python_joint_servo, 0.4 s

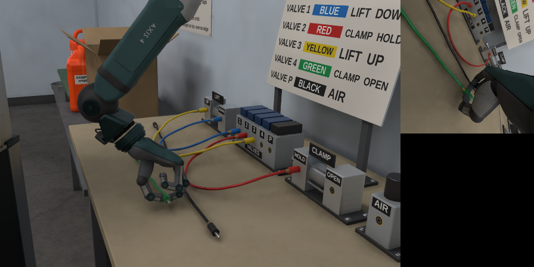R joints 2 99 120 -81 -33, 323 -15 11, 14 -33 -93, 92 40 -1, 0, tips 18 36 105, 18 58 107, 6 44 63. Torso joints 935. Base. Camera 444 -746 406, -7 95 -32, 100 8 1
arm.servo_j([0.037, 1.721, 2.101, -1.407, -0.573])
arm.gripper.move(0.000)
arm.move_thumb(0.018, 0.036, 0.105)
arm.move_index(0.018, 0.058, 0.107)
arm.move_middle(0.006, 0.044, 0.063)
torso.move(0.935)
base.move(0.000, 0.000, 0.000)

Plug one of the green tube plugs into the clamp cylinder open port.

arm.servo_j([0.009, 1.441, 2.241, -1.182, -0.860])
arm.move_thumb(0.019, 0.043, 0.102)
arm.move_index(0.020, 0.048, 0.102)
arm.move_middle(0.006, 0.045, 0.061)
